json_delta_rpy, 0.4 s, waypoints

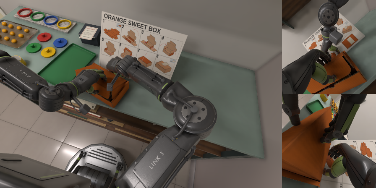R 561 -52 933, 30 -10 -95, 34 94 1, 49, tips 15 15 125, 21 79 125, 4 79 125, -12 79 122, -28 81 109. L 445 -13 982, 37 -10 -92, -90 23 -38, 49, tips 16 -13 125, 21 -77 125, 4 -78 125, -13 -75 122, -27 -77 109. Base. Camera 184 -249 1510, 46 7 -89, 28 -96 6

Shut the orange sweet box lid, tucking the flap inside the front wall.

{"right": {"position": {"x": -0.5, "y": 0.5, "z": -0.5}, "rotation": {"roll": 0.0, "pitch": 0.1, "yaw": -0.1}, "grip": 0.50, "thumb": {"thumb_x": 3.2, "thumb_y": 1.1, "thumb_z": 0.1}, "index": {"index_x": 0.0, "index_y": -1.0, "index_z": 1.0}, "middle": {"middle_x": 0.0, "middle_y": 0.2, "middle_z": 0.0}, "ring": {"ring_x": 0.0, "ring_y": -0.2, "ring_z": 0.0}, "little": {"little_x": 0.0, "little_y": 0.4, "little_z": 0.0}}, "left": {"position": {"x": 7.5, "y": -2.0, "z": -2.2}, "rotation": {"roll": 0.6, "pitch": 2.6, "yaw": 0.0}, "grip": 0.35, "thumb": {"thumb_x": 0.0, "thumb_y": -5.4, "thumb_z": -0.9}, "index": {"index_x": 0.0, "index_y": 0.7, "index_z": 0.0}, "middle": {"middle_x": 0.0, "middle_y": 1.2, "middle_z": 0.0}, "ring": {"ring_x": 0.0, "ring_y": 1.7, "ring_z": 0.0}, "little": {"little_x": 0.0, "little_y": 2.4, "little_z": 0.0}}, "base": {"forward": 0.1, "left": 0.0, "turn_left": 0.0}}
